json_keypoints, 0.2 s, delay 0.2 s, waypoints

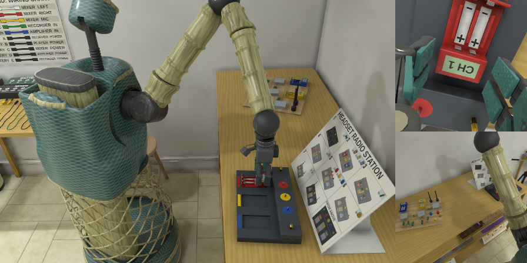R 18 -747 62, 1 0 -100, 92 39 1, 68. Base. Camera -880 -1000 901, 71 41 -57, 47 -88 -5
{"arm": {"points": [16.9, -746.6, 181.9, -22.6, -763.7, 61.6, 58.1, -729.6, 62.2]}, "base": [0.0, 0.0, 0.000]}

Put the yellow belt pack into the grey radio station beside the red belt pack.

{"arm": {"points": [69.7, -744.8, 252.0, 28.4, -761.2, 131.7, 112.2, -726.9, 132.3]}}
